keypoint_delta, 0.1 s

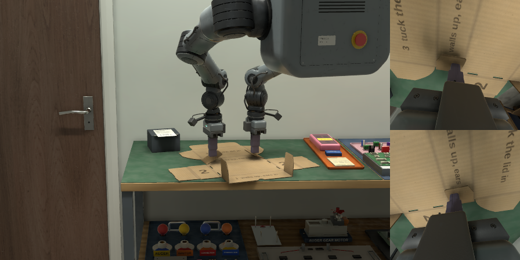R 232 571 2090, -1 100 0, -30 -1 95, 0. L 66 570 2037, 0 100 1, 30 1 -95, 0. Base. Camera 610, 0 23 97, 100 0 0

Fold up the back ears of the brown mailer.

R523464508500499499500499499 L478464493503501496501501505 B500500500
